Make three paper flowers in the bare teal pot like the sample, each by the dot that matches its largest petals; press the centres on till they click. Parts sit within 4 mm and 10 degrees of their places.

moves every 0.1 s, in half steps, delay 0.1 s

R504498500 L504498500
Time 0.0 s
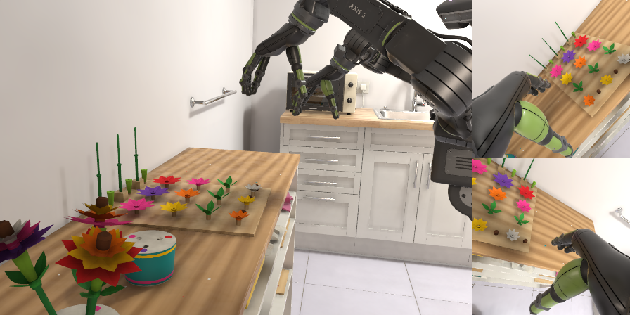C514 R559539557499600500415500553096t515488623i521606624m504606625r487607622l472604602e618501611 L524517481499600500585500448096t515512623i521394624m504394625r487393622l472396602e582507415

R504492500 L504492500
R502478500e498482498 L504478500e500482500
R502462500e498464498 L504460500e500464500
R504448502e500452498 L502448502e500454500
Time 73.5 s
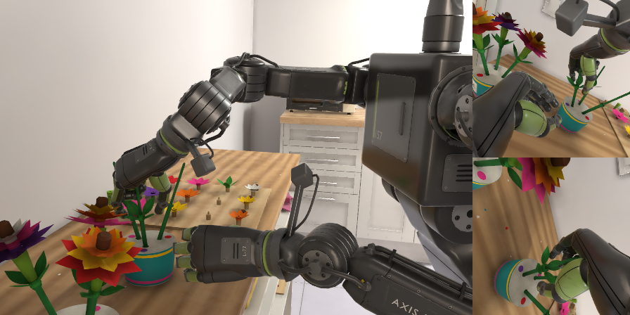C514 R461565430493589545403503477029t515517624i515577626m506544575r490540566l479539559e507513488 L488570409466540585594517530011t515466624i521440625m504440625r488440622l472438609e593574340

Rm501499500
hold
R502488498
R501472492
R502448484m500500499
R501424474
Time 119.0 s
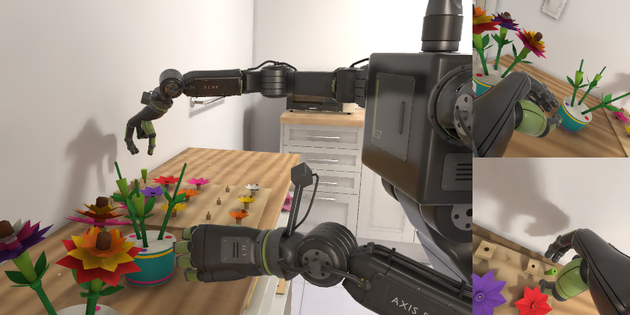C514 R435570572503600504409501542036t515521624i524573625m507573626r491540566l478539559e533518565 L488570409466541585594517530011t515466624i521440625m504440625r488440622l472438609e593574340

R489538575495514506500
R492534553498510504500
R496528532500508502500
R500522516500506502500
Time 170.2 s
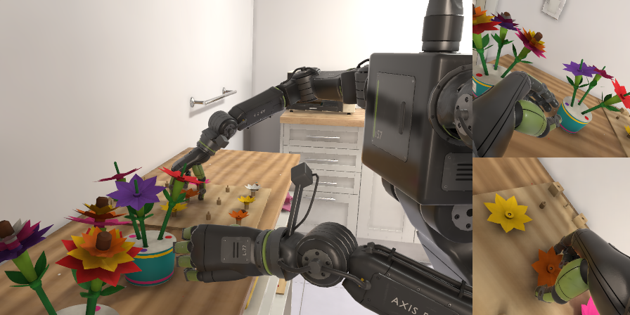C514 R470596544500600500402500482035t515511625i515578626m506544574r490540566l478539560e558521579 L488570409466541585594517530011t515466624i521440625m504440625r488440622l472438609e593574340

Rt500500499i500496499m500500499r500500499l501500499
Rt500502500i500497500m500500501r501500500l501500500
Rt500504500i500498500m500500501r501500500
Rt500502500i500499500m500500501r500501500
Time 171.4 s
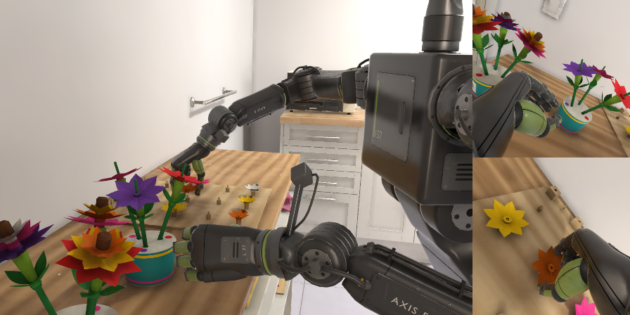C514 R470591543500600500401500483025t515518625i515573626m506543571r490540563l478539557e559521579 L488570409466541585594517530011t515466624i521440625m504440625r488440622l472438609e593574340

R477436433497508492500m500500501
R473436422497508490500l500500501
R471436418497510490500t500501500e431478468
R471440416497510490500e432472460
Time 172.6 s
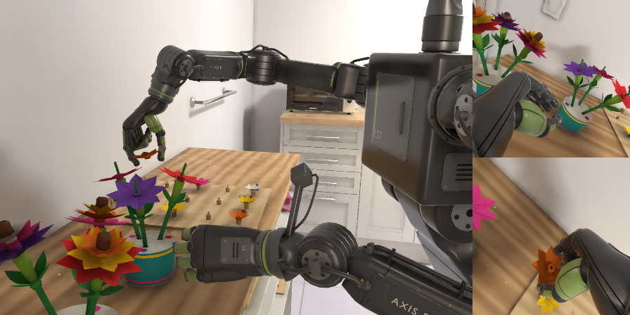C514 R452555491520597488402521504026t515518625i515574626m506543572r490540564l478539558e522508552 L488570409466540585594517530011t515466624i521440625m504440625r488440622l472438609e593574340

R474454409497510492500
R474460409497510492500
R476464409495510493500
R478470413495508493500
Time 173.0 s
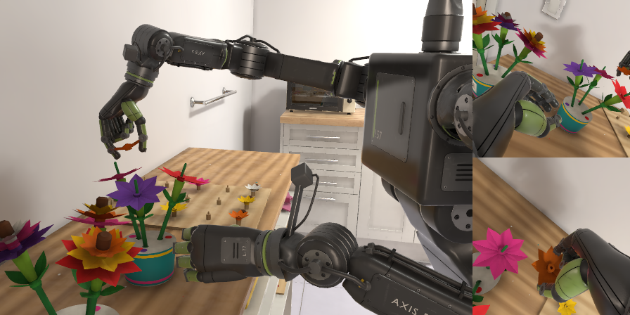C514 R446546470526595484405528510026t515518625i515574626m506543573r490540564l478539558e512503533 L488570409466540585594517530011t515466624i521440625m504440625r488440622l472438609e593574340

R486482428497508494500
R492496445498506496500
R500506466498504498500
R504512482498504498500
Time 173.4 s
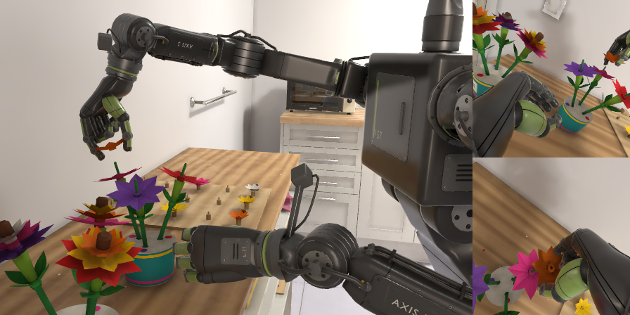C514 R443544455530593481407533514026t515518625i515574626m506543573r490540564l478539558e508501515 L488570409466540585594517530011t515466624i521440625m504440625r488440622l472438609e593574340

R505510494
hold
hold
hold
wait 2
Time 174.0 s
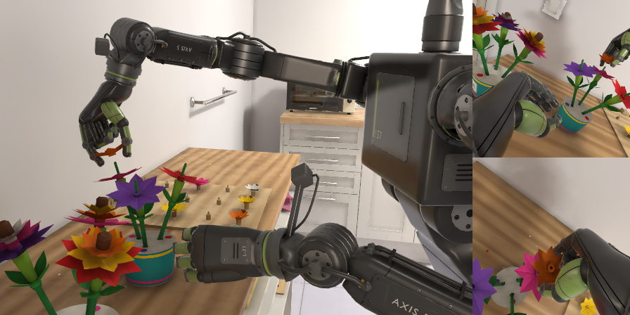C514 R443546453530593480407534515026t515518625i515574626m506543573r490540564l478539558e507502513 L488570409466540585594517530011t515466624i521440625m504440625r488440622l472438609e593574340

R503498506
hold
hold
hold
R504500502497502506500
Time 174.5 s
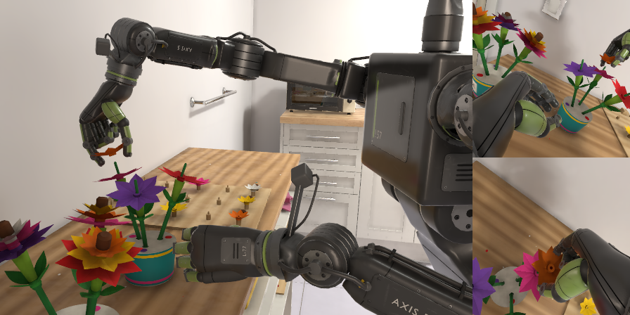C514 R443546454530593480407533515026t515518625i515574626m506543573r490540564l478539558e507502513 L488570409466540585594517530011t515466624i521440625m504440625r488440622l472438609e593574340

R508504501497504512500
R508506501497502510500
R506504501
R504504500
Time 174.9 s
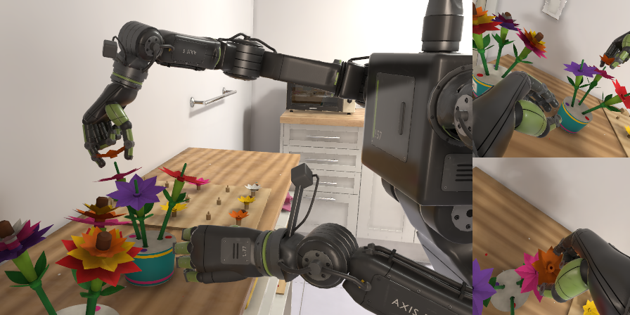C514 R444547454525594478406528516026t515518625i515574626m506543573r490540564l478539558e508503517 L488570409466540585594517530011t515466624i521440625m504440625r488440622l472438609e593574340

R504504498
R506506499
R506506501
R506508501
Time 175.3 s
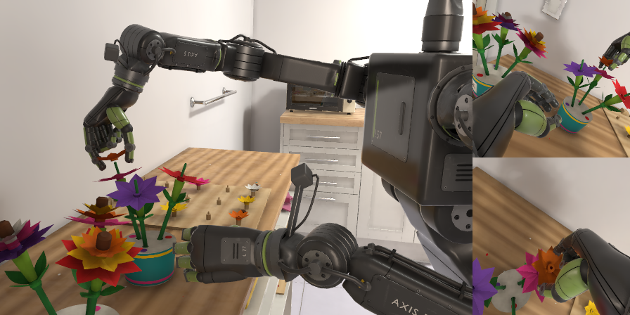C514 R444548453525594478405528516026t515518625i515574626m506543573r490540564l478539558e508504518 L488570409466540585594517530011t515466624i521440625m504440625r488440622l472438609e593574340

R508510499
R508512499
R506510501
R504506500
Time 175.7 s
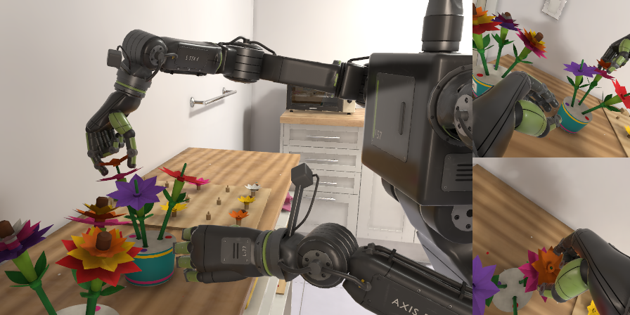C514 R445551453524594478405528516026t515518625i515574626m506543573r490540564l478539558e508505518 L488570409466540585594517530011t515466624i521440625m504440625r488440622l472438609e593574340

hold
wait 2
Rt500501500i500499500
Rt499500500i500499500
Rt500498500i500502500
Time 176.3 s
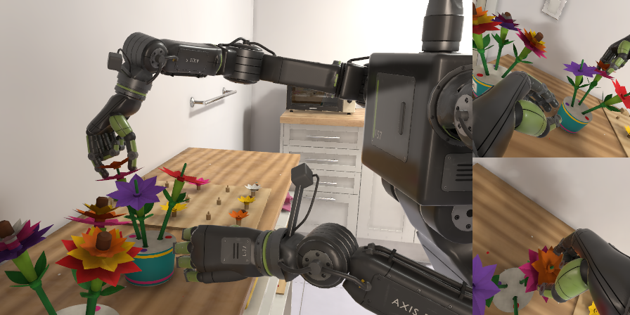C514 R446552452524594477405528516026t515518625i515574626m506543573r490540564l478539558e508505518 L488570409466540585594517530011t515466624i521440625m504440625r488440622l472438609e593574340

Rt500495500i500505500
Rt500489500i500513500
Rt500484499i500517499m500500501r500500501l500500501
R504498502t500489499i500511499
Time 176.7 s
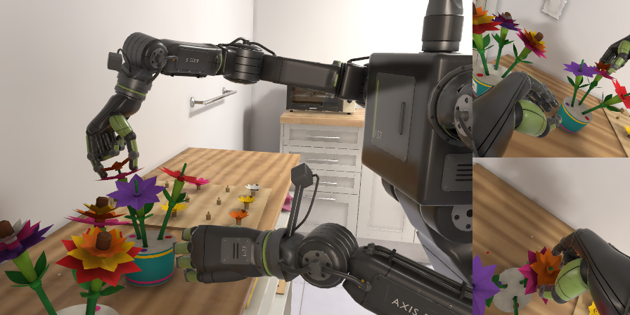C514 R446552452525594478405528516033t515513625i515580626m506543573r490540564l478539558e508505518 L488570409466540585594517530011t515466624i521440625m504440625r488440622l472438609e593574340

Rt500498500i500503500r500500501
R499488506i500498500r500500501l501500501
R493472507
R493462523502502502500t500502500i500498500
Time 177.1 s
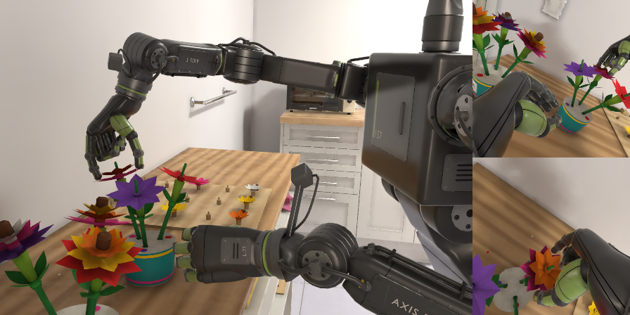C514 R446551453525594478405528516047t515504624i515589625m506543574r490540565l478539559e508505518 L488570409466540585594517530011t515466624i521440625m504440625r488440622l472438609e593574340

R499464548504504502500
R510476576504506502500e518480556
R519494595504508504500
R526510606506510505500
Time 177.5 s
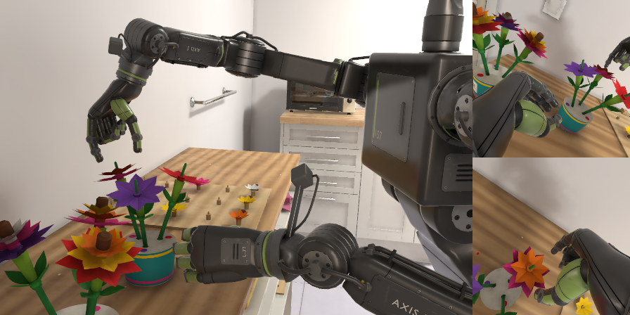C514 R445545461523595479406527519044t515506624i515587625m506543574r490540566l479539560e510501524 L488570409466540585594517530011t515466624i521440625m504440625r488440622l472438609e593574340

R530518606507510505500
R531522602507510505500
R531522600506508503500
R531524600506508503500
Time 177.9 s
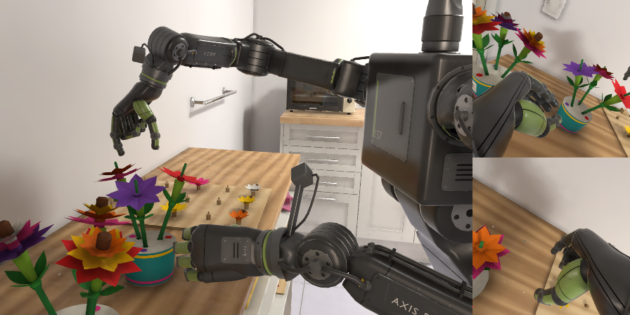C514 R450548484517597482406521527044t515506624i515587625m506543574r490540566l479539560e517502543 L488570409466540585594517530011t515466624i521440625m504440625r488440622l472438609e593574340

R531526602508510503500
R531528602507510505500
R531530600507508505500
R531530598506508503500
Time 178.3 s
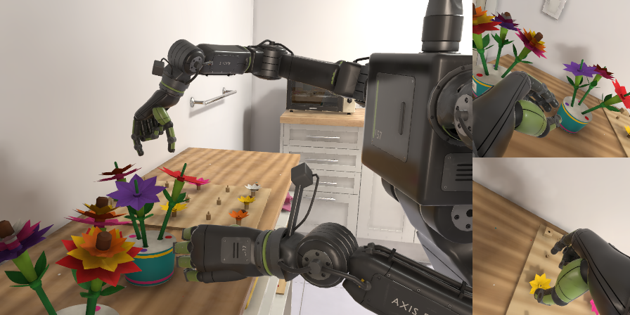C514 R456554506513598485408517535044t515506624i515587625m506543574r490540566l479539560e528505559 L488570409466540585594517530011t515466624i521440625m504440625r488440622l472438609e593574340

R531530596506510503500
R531530596507510505500
R532532594507508505500
R532534594506508505500
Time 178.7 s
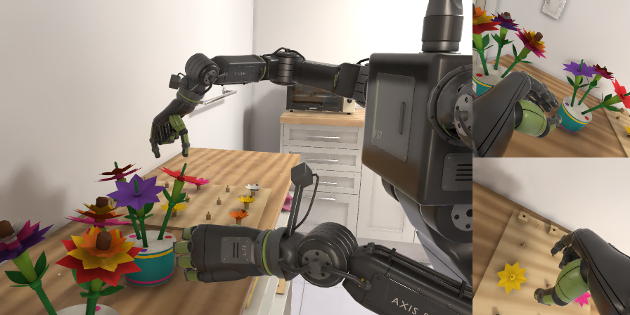C514 R462561527509599489410512542044t515506624i515587625m506543574r490540566l479539560e541510570 L488570409466540585594517530011t515466624i521440625m504440625r488440622l472438609e593574340

R534534594506510505500
R534536592507510505500
R532538590507510505500
R530542590507510505500
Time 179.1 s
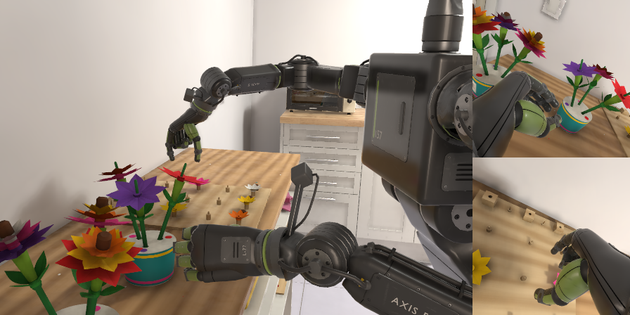C514 R469569548505600494413507548044t515506624i515587625m506543574r490540566l479539560e555514578 L488570409466540585594517530011t515466624i521440625m504440625r488440622l472438609e593574340

R529546586506508505500
R526544573506508505500
R520540555506506503500
R514532534504504502500
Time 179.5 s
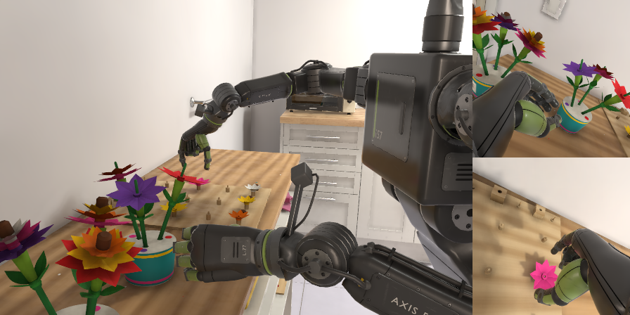C514 R475580567501600498416502554044t515506624i515587625m506543574r490540566l479539560e566517582 L488570409466541585594517530011t515466624i521440625m504440625r488440622l472438609e593574340

R508526517502504502500
R505516507
hold
R502498498
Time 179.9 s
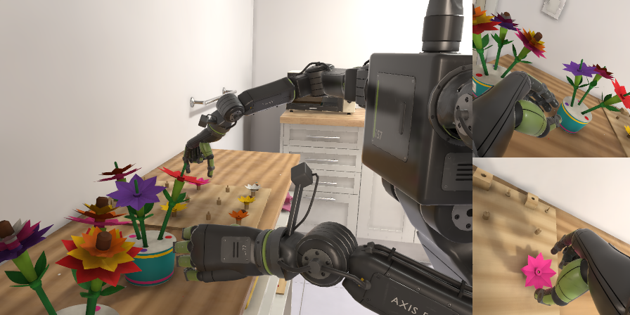C514 R476586572500600499417501556044t515506624i515587625m506543574r490540566l479539560e568518582 L488570409466541585594517530011t515466624i521440625m504440625r488440622l472438609e593574340

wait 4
R500496496
R501496494
hold
hold
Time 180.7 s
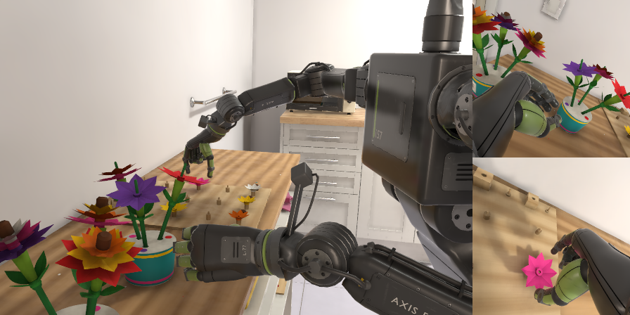C514 R476586572500600499417501556044t515506624i515587625m506543574r490540566l479539560e568518582 L488570409466541585594517530011t515466624i521440625m504440625r488440622l472438609e593574340

hold
R502516500502502500500t500499500i500501500
R502534500
R502538498
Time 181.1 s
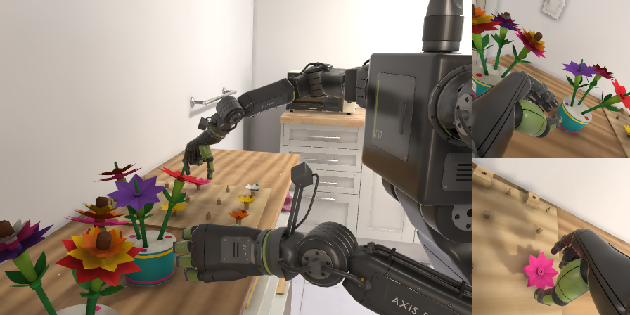C514 R476589572500600500418500557045t515506624i515588625m506543574r490540566l479539560e567519582 L488570409466541585594517530011t515466624i521440625m504440625r488440622l472438609e593574340

R502532500
R502524498e490500499
R502516498e492496499
hold
